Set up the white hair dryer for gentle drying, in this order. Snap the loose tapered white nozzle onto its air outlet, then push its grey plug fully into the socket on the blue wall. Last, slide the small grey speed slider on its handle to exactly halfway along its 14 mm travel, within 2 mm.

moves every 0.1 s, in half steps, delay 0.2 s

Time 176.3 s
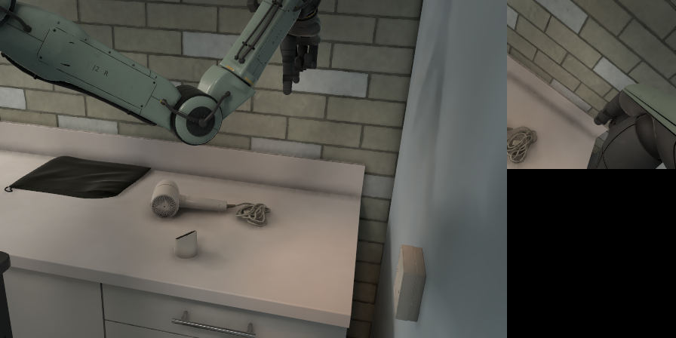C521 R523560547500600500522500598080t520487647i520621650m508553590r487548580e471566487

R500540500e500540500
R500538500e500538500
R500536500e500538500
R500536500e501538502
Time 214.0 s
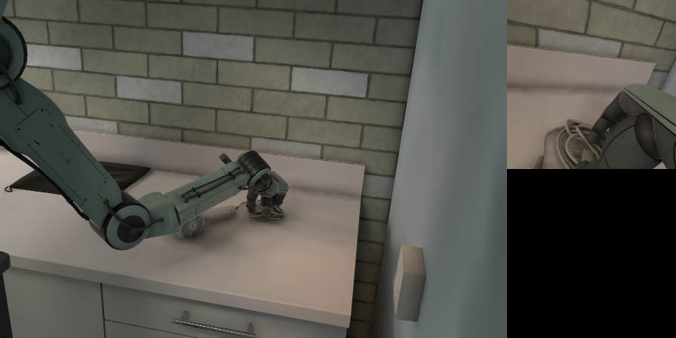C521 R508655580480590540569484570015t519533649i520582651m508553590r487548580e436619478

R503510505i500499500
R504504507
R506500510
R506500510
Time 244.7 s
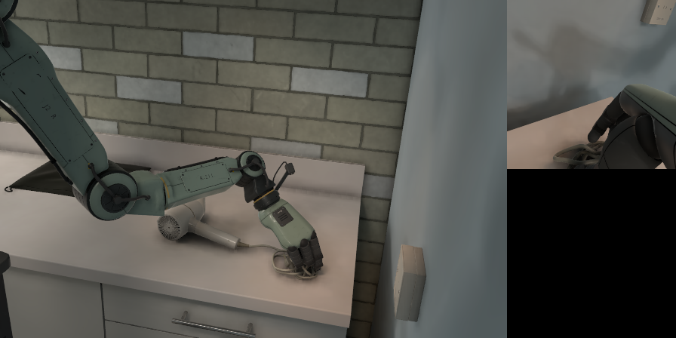C521 R538657512538591520546500411020t520528649i520584650m508552590r486548580e432599473

R502502499
R503502501t499501499
hold
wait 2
R499498498508500505500t500496500i500505500
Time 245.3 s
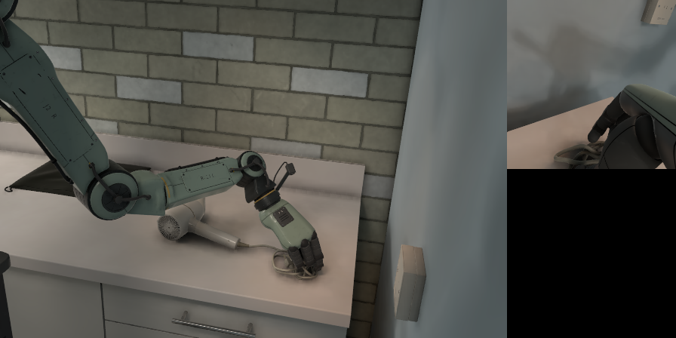C521 R539657513538591520546500411020t519528648i520584650m508552590r486548580e432599474

R499494498514500508500t500491500i500508500
R500490500514500508500t500486500i500510500
R500488500511500507500t500491500
R500484500508500505500t501497500i500504500
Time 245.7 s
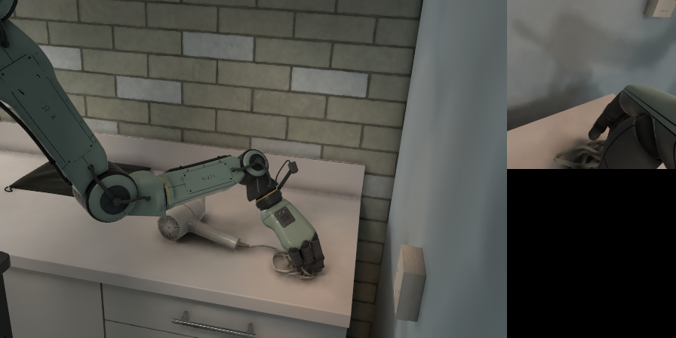C521 R538656513534590526546508411030t519522648i520590650m508552590r486548580e432600472

R499480503
R498474504
R493468504499500498500
R485464502493500497500
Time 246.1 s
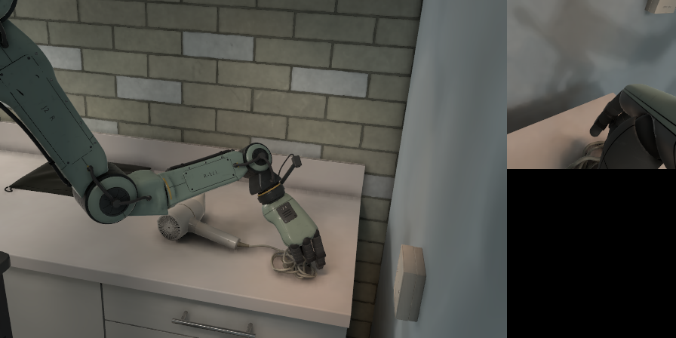C521 R538653513531590530546513412038t520516648i520595650m508552590r486548580e432600471

R476458503490500494500
R469452507486500492500
R467454508484500493500
R479472503490500494500
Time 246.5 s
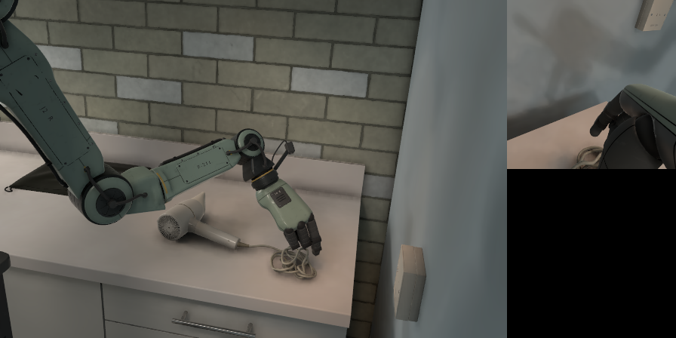C521 R534644513535590525546507411038t520517648i520596650m508552590r486548580e430601472

R496492500
hold
hold
R505504492503472501500t500503500i500498500
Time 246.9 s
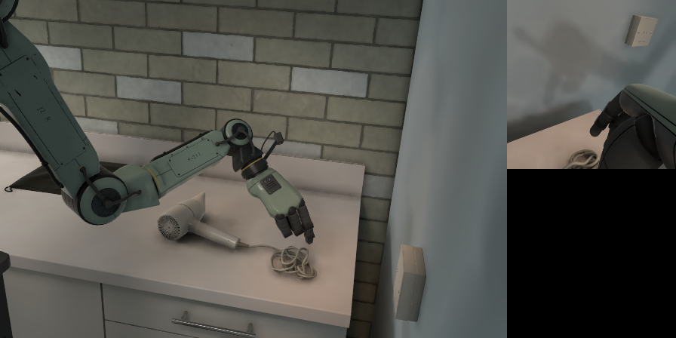C521 R531638514538591519546500411038t520517648i520596650m508552590r486548580e427601472

R509508483503444501500t500506500i500495500
R507508477503436498500t500509500i500492500
R509506480505438497500t500510500i500490500
R511506484505444497500t500505500i500493500
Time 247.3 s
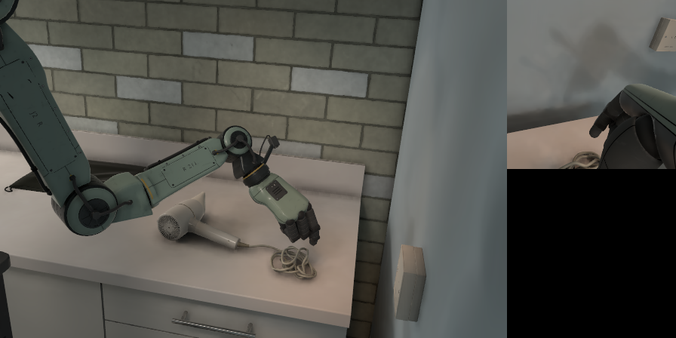C521 R532640512530591530568501427032t520521648i520592650m508552590r486548580e424604466

R512506486505448497500t500503500i500495500m500500499r500500499
R511506487503448498500t500498500i499500500m500501500r500501500
R510506485503450498500t500501500i500497500r500501500
R510506485504450500500t500503500m500500501r500500501
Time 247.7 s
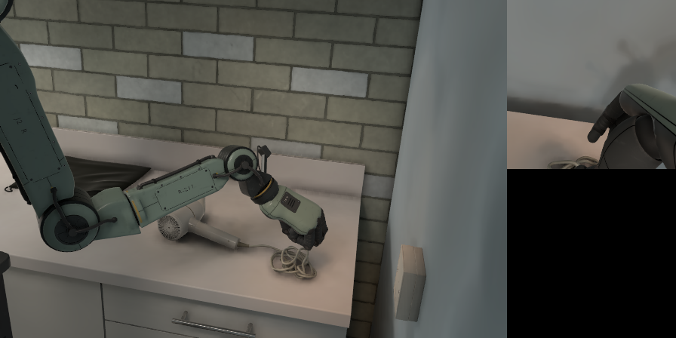C521 R534641510515589542592502462021t520528648i520584650m508552589r486548579e419607457

R511506487506450499500
R511506487505452497500t500503500i500497500r500499500
R512506488503452498500t500499500i500500501
R512506488504448500500t500499500i500499500
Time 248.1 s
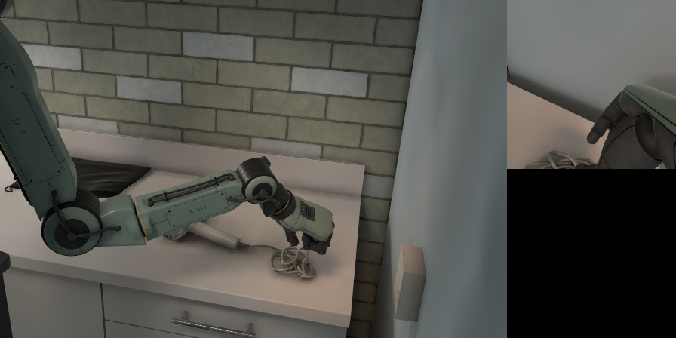C521 R535643507498588548600502500017t520530648i520581650m508552590r486549580e423606453

R512506488504446500500t500501501i500501500
R510504489503456498500t500502500i500500499
R505502492502478499500
R501500497
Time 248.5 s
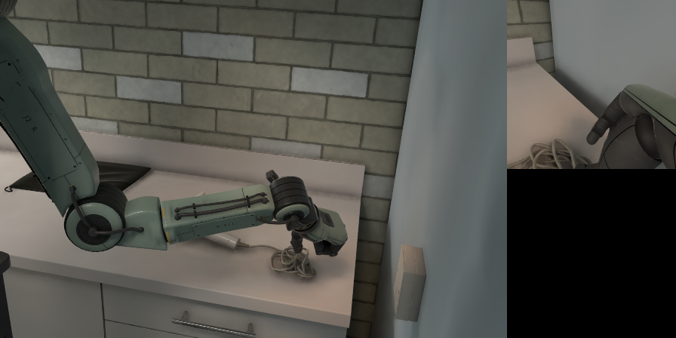C521 R537644505481587546593500538017t520530649i520581650m508552590r486548580e435602451

hold
hold
hold
R477512516496494498500
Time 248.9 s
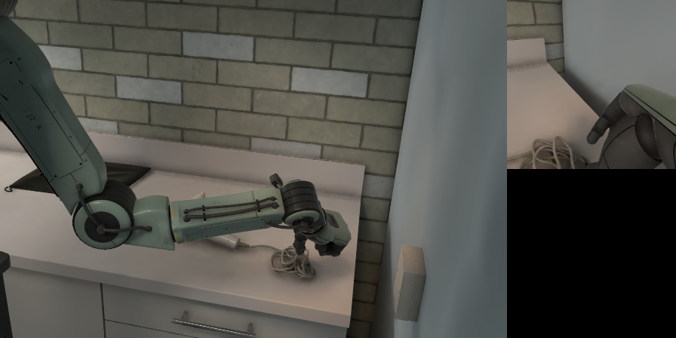C521 R537644504478587545590500543016t520532648i520581649m508552590r486548580e439601450

R455524534491488496500t499504500i500497500
R446528539491488496500
R450526537492488495500t500503500
R468526524495492496500t500502500m500500499
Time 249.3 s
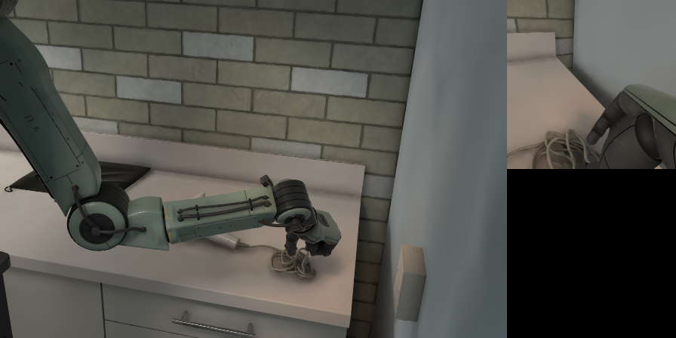C521 R531648509478589540588500548013t519534648i520579650m508552590r486548580e435602452

R487526510497496499500t501509498i501491498m500500497r500501497
R499524503t500500501i500499500m499500500r500501500
R501522502t500503499i500498499m499500500r500501500
R501518502t501509497i501492498m500500497r500500498
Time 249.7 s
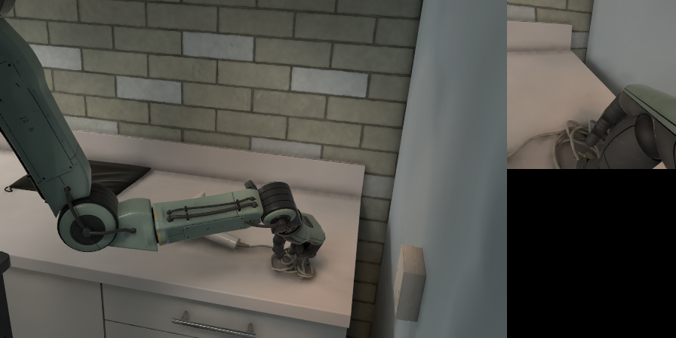C521 R525654513478591536585500553004t520540648i521573649m508552588r486549578e430604453

R502514499t500497500i500502501m500500501r500499501
R502514499t499498501m500500501r500499501
R503514501t499491502i499508502m500500503r500500502
R502516499t499493502i498509503
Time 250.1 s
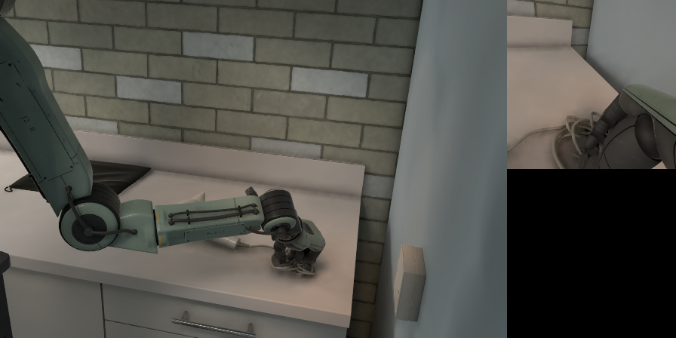C521 R525657513478591536585500553000t520542647i522570648m508552588r487548579e431604453

R500514500i497511503
Rt500499500i497513503
Ri497515504
Rt500502500i496516504
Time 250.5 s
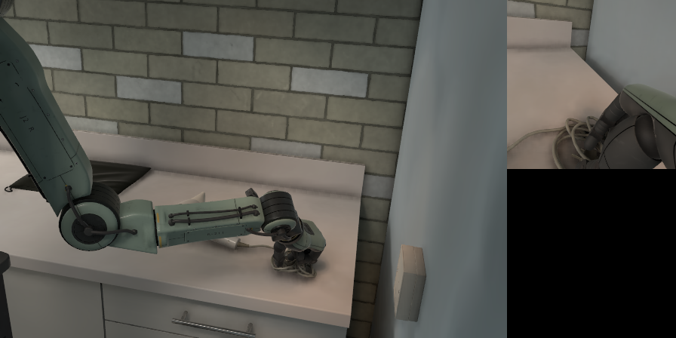C521 R525657513478590537585499553008t519533649i522569648m508552590r486549580e431603453

Rt500501500i496515503
Ri498506501
Ri499503500
Ri499501500
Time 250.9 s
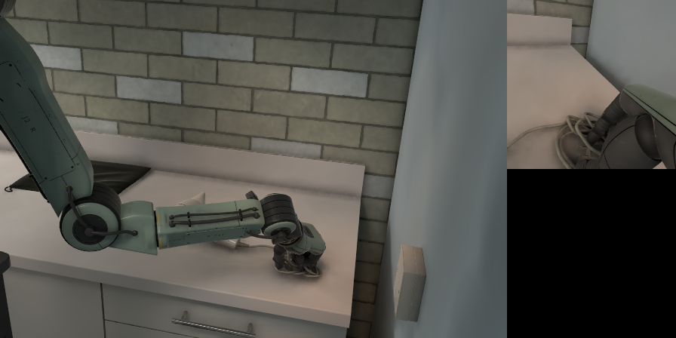C521 R525659513477591536585500553013t519535649i520583652m508552590r486549580e431604453

Ri499499499
Ri500498499
R503502501500492500500i500497499
R504502500500480500500i500497499
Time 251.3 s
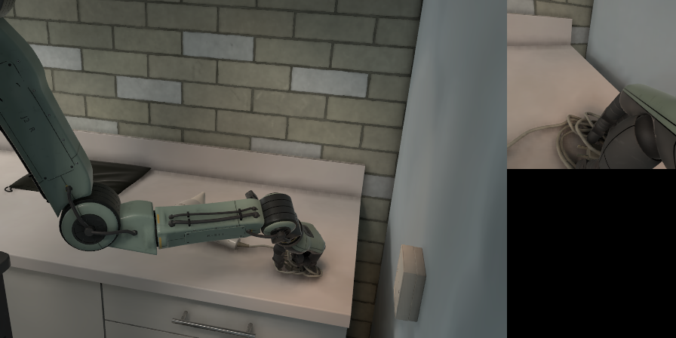C521 R525659513478591536585500553012t519535649i520582651m508552590r486549580e431604453

R505504497501472502500
R508504498502470503500i500498500
R509504499502472503500
R509504499504474502500i500499500
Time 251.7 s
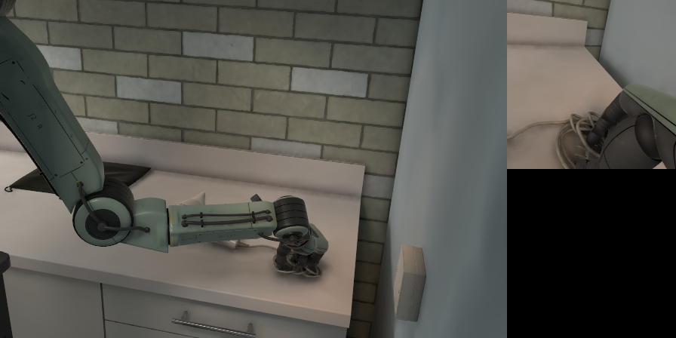C521 R526659513472590533576500566011t519535649i520578650m508552590r486549580e437601454

R506504499502482503500
R504506500
R501508502
Rt497501500
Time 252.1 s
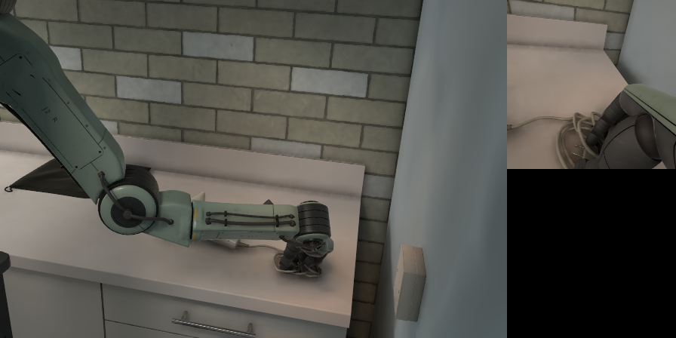C521 R527660512465589529564500577010t521535649i521577650m508552590r486549580e448595454

Rt496501500
hold
Rt495501499i499500500
R500504500t495499499i499502500
R499502498500498500500t495498499i499503500
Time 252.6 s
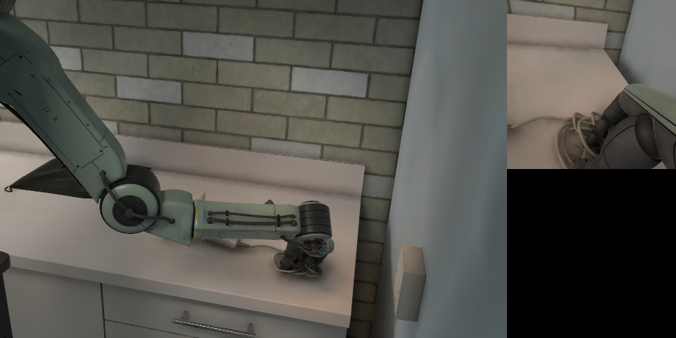C521 R528660512464589529564500577010t522535649i521577650m508552590r486549580e449595455

R501502497502492499500t495498500
R505500497503486501500i499503500
R503502498501488502500t496498500
R503506501t496497500
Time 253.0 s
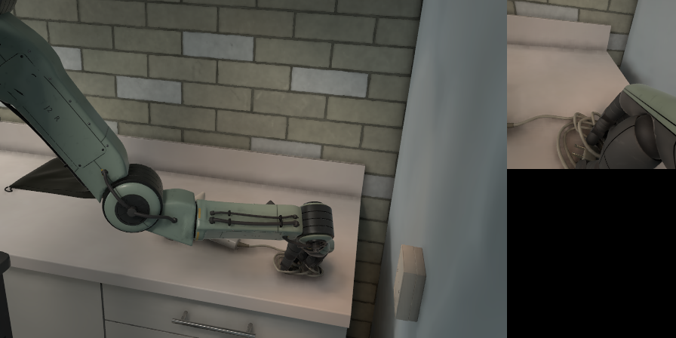C521 R527660512463589528561500580011t520535648i520578650m508552590r486549580e450594454

R500506500498498501500
Rt497497500
R500506500500500500500
Rt500501500i500498500m500500499r500500499
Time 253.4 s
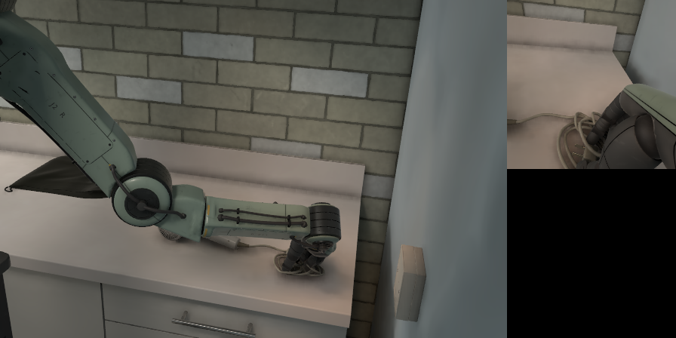C521 R528660512461588527557500582012t519535648i520579650m508552590r486549580e454591455

Rt501506499i501494499m500500497r500500497
Rt501509498i501491498m500499496r500500496
Rt501507499i501494499m500500496r500500496
Rt500500501i500501500m500500496r500500497
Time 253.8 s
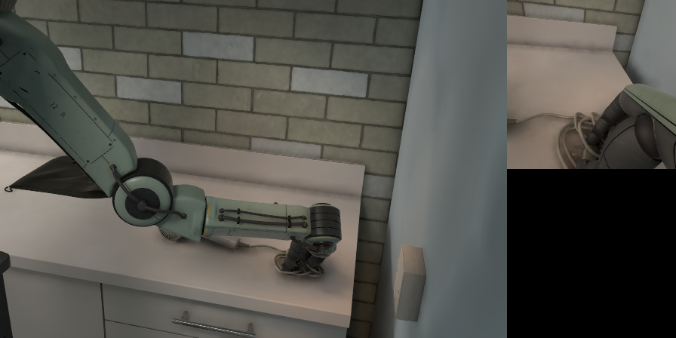C521 R528660512461588527557500582009t520536648i521576649m508552588r486549578e454591455

Rm500500496r500501497
Rt499505499i500497499m500500498r500501499
R498508501t500510498i501491498m500501498r500501499
R498510501t501514496i502487496m500501497r500501497
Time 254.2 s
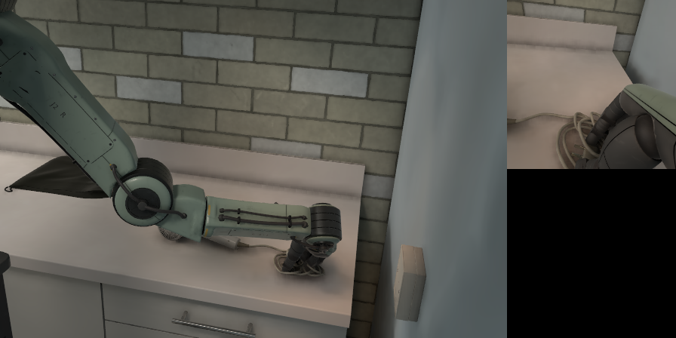C521 R528660512461588527557500582009t520536649i521576649m508552583r486549573e454591455

Ri502487496m500500496
Rt500514496m500500497r500501497
Rm500501497r500501497
R499508503502506503500
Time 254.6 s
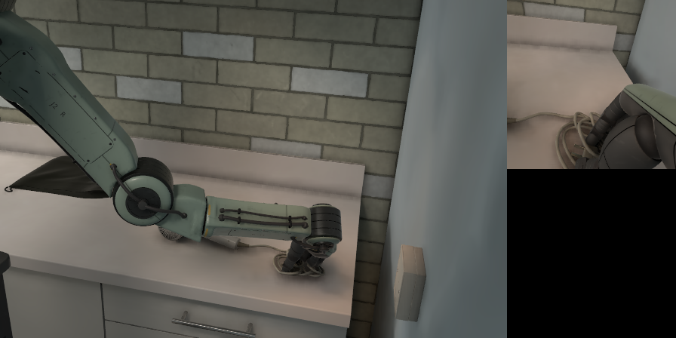C521 R528660511461588527557500582007t521537648i521574649m508553579r486550570e455591455

R500508500507514508500m500501498
R499508498509520511500
R499508498510524513500
R497508499508520509500
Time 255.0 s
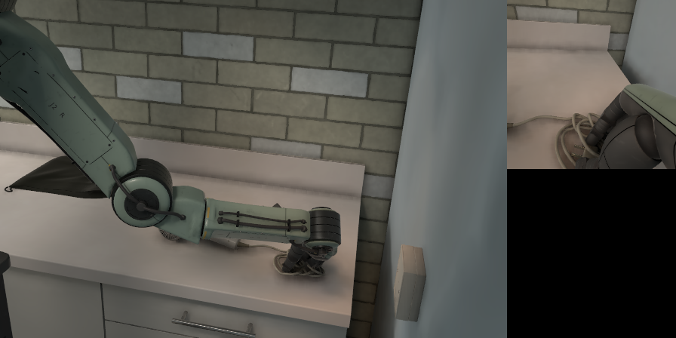C521 R528660511460586532562500578007t521537648i521574649m508554576r486551568e454591454

R497508502505510504500
R497506502
hold
hold
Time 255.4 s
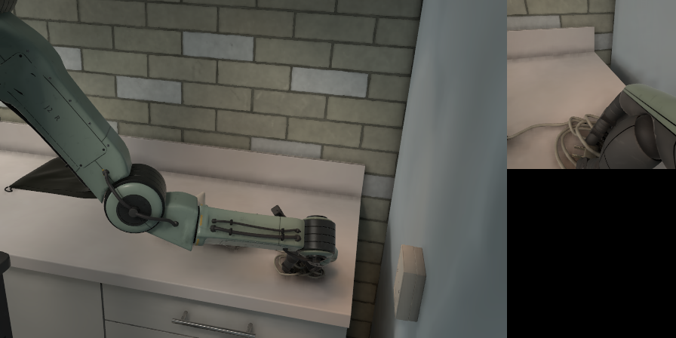C521 R528660511459582540570500571007t520538648i521575649m508554576r486551568e452593453

R497502502499504498500t501517495i502484495
R497496502495508496500t502518495i503483495
R497490502494514494500t502518494
R496486500494522494500t502518494i503482494
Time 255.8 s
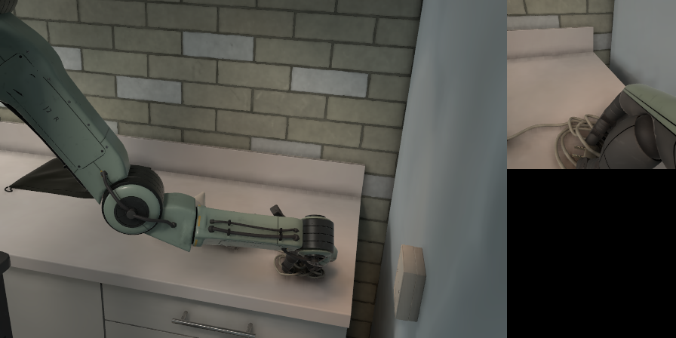C521 R528660511460583540571500570007t519538648i521575649m508554576r486551568e451594453

R495482499494530494500
R495480499495534496500
R496480500497536499500
R497482499500536500500
